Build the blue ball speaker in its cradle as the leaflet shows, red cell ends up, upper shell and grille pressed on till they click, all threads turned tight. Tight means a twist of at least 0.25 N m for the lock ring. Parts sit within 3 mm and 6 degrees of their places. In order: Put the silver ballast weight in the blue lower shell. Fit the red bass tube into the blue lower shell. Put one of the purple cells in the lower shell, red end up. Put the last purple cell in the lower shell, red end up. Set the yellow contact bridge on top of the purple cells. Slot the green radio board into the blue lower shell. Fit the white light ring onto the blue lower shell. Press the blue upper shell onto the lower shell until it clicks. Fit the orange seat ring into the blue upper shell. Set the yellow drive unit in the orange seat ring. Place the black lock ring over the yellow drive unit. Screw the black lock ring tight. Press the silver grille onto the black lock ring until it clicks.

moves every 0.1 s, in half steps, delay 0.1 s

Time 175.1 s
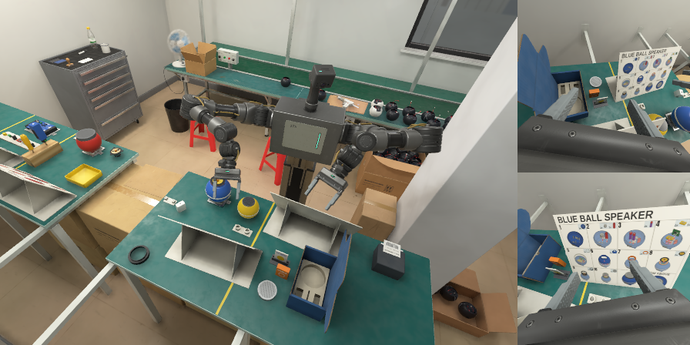C543 R482714433502564423400500498089e430656519 L573689416447564444428500569088e671634457

B500500573
R499500502 B500500568
B500500561
B500500556
L497500501 B500500549
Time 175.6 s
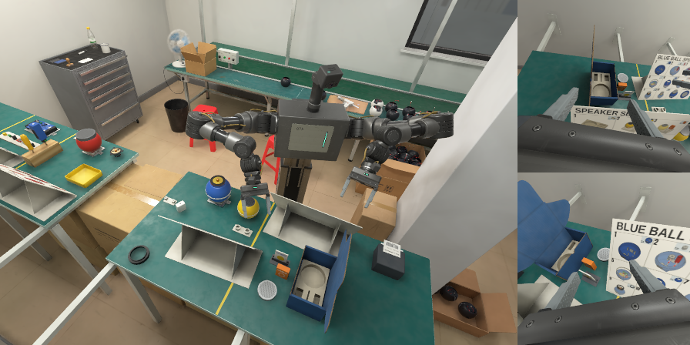C543 R518714412521564426404500472089e444656485 L611689420463564433412500548088e693634482

R496500502 B500500542
B500500533
L497498501 B500500526
B500500518
R497500501 B500500511
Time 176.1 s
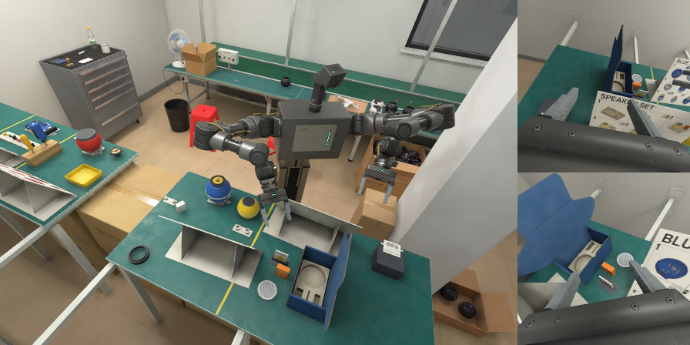C543 R533714407529564429407500463089e454656470 L625689424470564429408500539088e701634496

R496498502 L496500499
hold
hold
L500500500
hold
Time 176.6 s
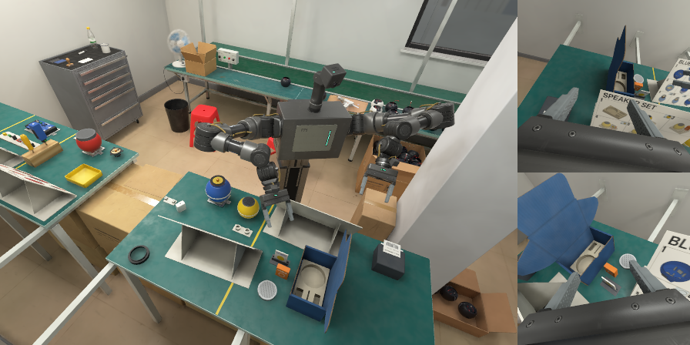C543 R534714407529564429407500462089e454656470 L625689424470564429408500538088e702634497

hold
R474498499503502499500
R445498497504506498500
R411492493506510499500
R390486492507512497500
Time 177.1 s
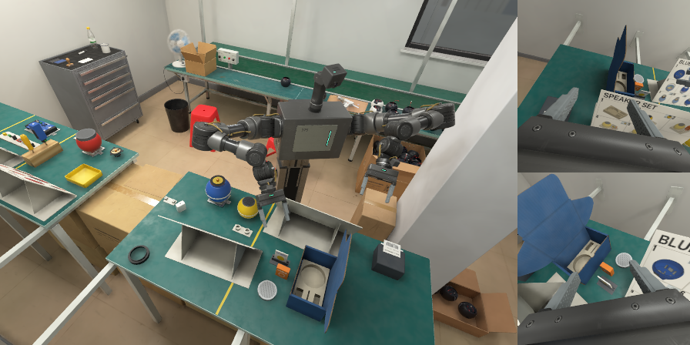C543 R525714407527565429406501465089e448658475 L625689424470564429408500539088e702634497

R379482491507514497500
R377482490507514497503e442522572
R380482489507516497500e451520566
R380482489507516497503e460518560
R377484490504518498500
